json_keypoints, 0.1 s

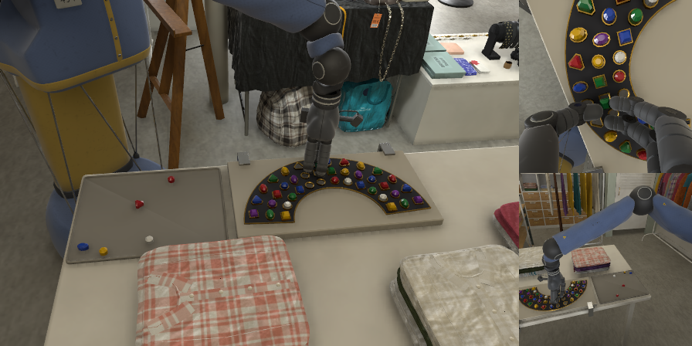R 866 157 29, 0 -1 -100, 56 -83 0, 5, tips 0 -15 159, 15 15 160, -15 9 158. Base. Camera 1338 -530 725, -52 54 -66, 70 71 3
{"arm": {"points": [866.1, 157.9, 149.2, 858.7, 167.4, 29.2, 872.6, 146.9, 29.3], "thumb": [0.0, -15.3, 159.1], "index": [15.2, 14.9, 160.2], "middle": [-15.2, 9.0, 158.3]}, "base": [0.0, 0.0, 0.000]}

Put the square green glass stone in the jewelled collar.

{"arm": {"points": [866.0, 158.0, 144.1, 859.7, 165.6, 24.1, 871.1, 149.1, 24.1], "thumb": [0.0, -12.9, 157.2], "index": [15.2, 10.6, 158.2], "middle": [-15.2, 9.8, 158.7]}}
